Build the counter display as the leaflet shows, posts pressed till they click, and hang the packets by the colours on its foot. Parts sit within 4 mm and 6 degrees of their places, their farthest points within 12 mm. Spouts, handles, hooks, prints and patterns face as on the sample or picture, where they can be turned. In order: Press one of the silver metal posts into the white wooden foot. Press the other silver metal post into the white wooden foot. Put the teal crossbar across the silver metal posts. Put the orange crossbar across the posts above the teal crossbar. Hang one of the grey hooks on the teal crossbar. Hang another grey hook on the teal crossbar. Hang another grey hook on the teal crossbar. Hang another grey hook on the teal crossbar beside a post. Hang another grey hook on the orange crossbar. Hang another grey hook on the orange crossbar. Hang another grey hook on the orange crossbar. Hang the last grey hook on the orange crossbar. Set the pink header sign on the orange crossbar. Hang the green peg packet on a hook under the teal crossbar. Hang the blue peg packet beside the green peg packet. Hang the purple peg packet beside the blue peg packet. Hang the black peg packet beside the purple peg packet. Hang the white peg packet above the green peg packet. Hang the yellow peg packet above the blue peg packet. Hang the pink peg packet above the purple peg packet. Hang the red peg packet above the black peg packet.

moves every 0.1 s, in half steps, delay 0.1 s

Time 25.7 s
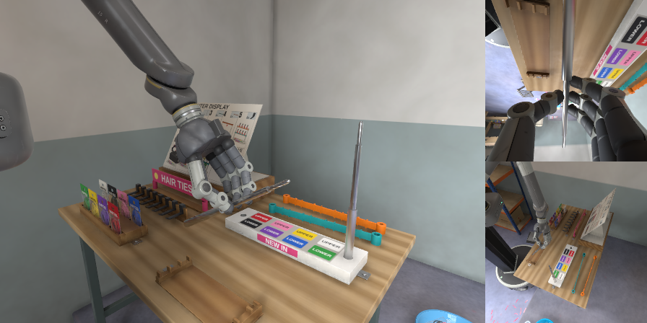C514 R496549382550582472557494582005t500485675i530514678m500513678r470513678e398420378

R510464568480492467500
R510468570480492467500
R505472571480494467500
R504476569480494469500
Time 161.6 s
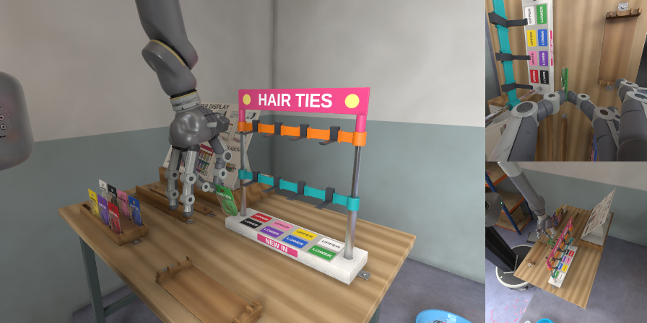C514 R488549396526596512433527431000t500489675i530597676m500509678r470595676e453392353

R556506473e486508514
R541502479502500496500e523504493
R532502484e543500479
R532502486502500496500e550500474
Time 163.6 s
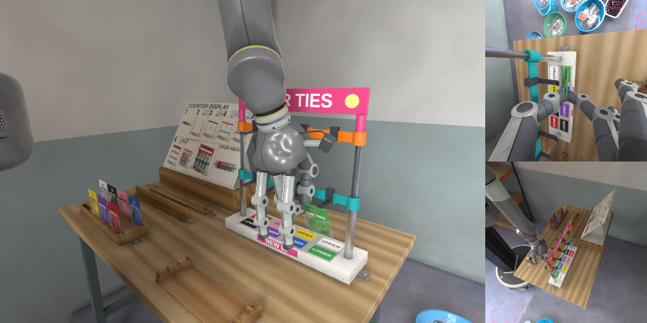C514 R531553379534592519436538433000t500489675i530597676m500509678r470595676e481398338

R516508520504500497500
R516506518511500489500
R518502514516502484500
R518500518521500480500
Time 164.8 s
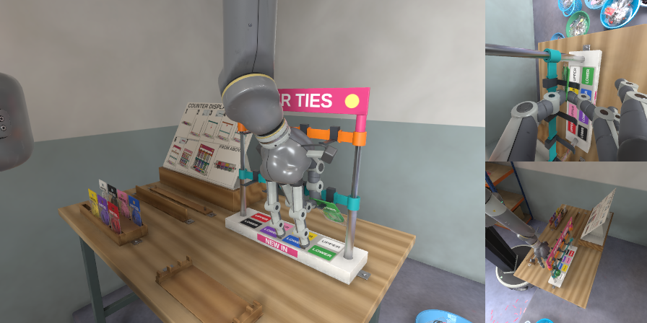C514 R538554387549580535444559442000t500489675i530597676m500509678r470595676e498407325

Rt500503499i500499500m500495498
R500500500t500499500i500501500m500501500
Rt500498500i500501500m500502500
Rt500497500m500503500
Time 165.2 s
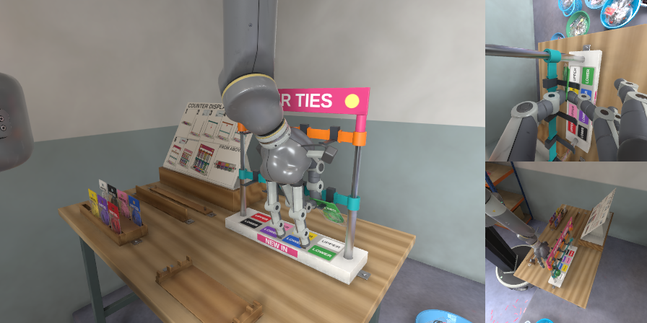C514 R538554387549580535444559442000t500488676i530597676m500511678r470595676e498408325

Rt500496500m500504500
Rt500494500i500513492m500506500r500514493
Ri500516491m500504500r500520489
Rt500497500i500516490r500520488
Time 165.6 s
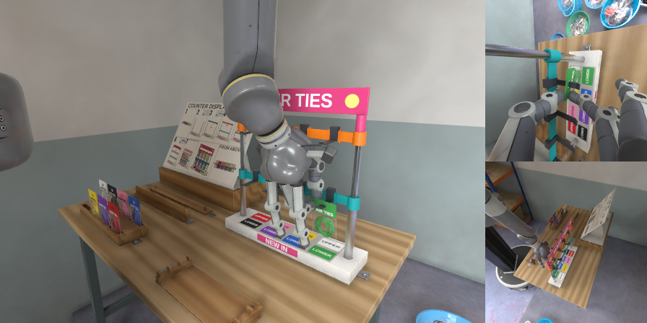C514 R538554387549580535444559442009t500483676i530603673m500515678r470602673e498408325

Ri500514490r500516489
R500498500i500511491r500511491
R498490498i500511490r500507494
R495480495
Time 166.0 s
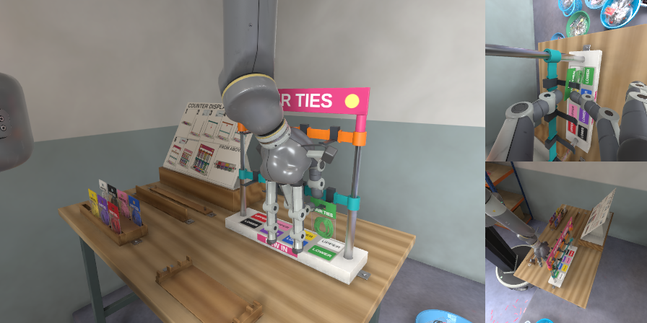C514 R538554387549580535444559442012t500481676i530620662m500517678r470621660e497407325

R489476489r500502498
R480478481i500503497
R464482467500500502500i500503497r500501499e494480465
R447486459498500502500i500503497e495480461
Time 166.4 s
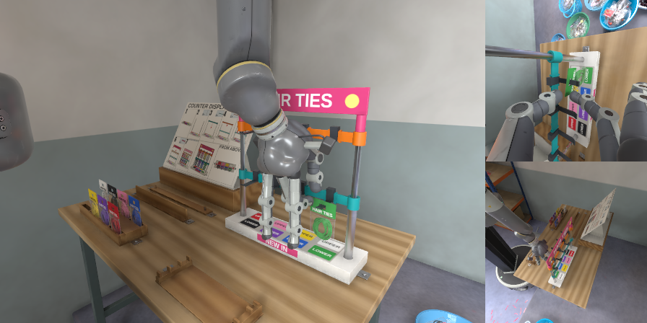C514 R534549384549580535444559442012t500481676i530619662m500517678r470624657e494402320

R426490483493500505500i500503497e476476501
R405496519489500511500i500506494
R396498542486500514500
R399498548486500514500i500507494
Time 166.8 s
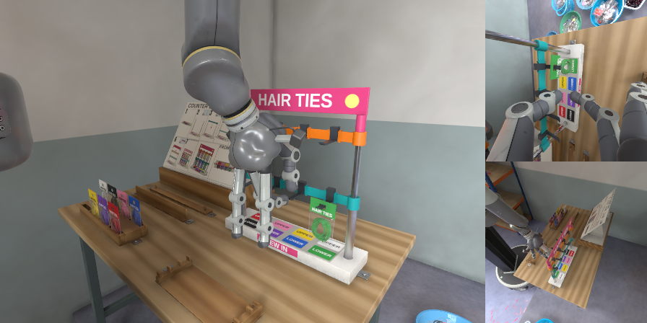C514 R516547383544585530441553439012t500481676i530618663m500517678r470624657e486396326

R401498548486500514500
R399498550484500514500i500503497e440486561
R399498550484500514500i500503497
R401498548486498514500i500503497
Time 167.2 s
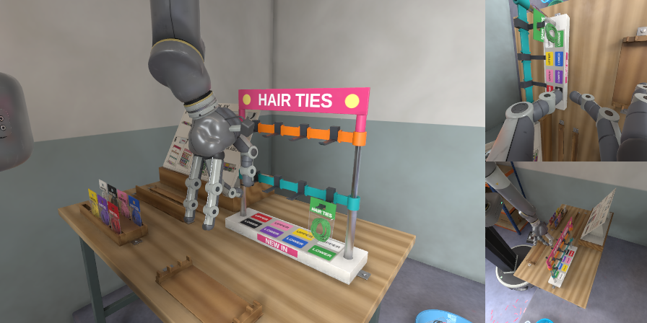C514 R494547393535591521436539434012t500481676i530621660m500517678r470624657e473393339

R401498550486498514500i500503497
R401498548486500516500i500505496
R399500548486500516500
R399500548486500514500
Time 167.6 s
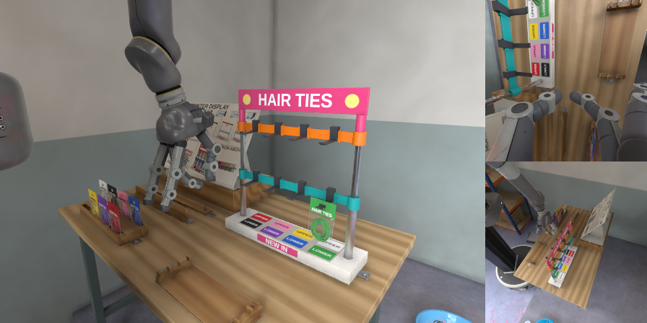C514 R472546404525596511433525430012t500481676i530621660m500517678r470624657e468395348

R402500546486500514500
R401498548486500514500
R401498548486500514500
R402500546486500514500
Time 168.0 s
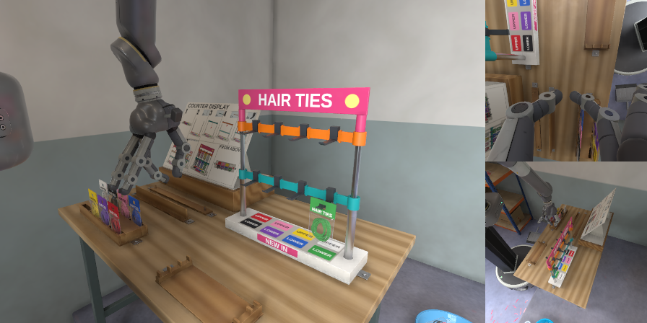C514 R450546414514599501431510428012t500481676i530623658m500517678r470624657e467402358

R402500546486498514500e498550548
R406502547486498514500e496554550
R418522540488500515500e491560553
R436544532488500513500
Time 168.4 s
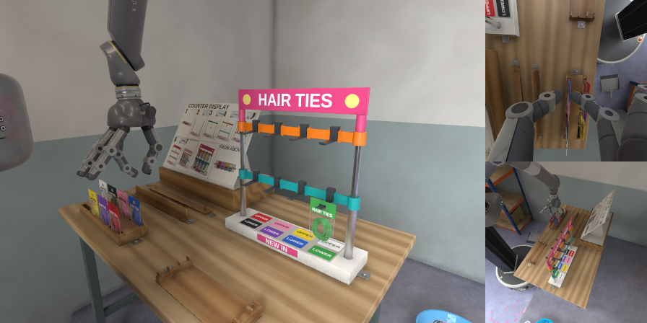C514 R428546424504599490432495427012t500481676i530624658m500517678r470624657e465414369

R466558518493500509500
R491560507497500506500
R502554500500500504500
R502546498
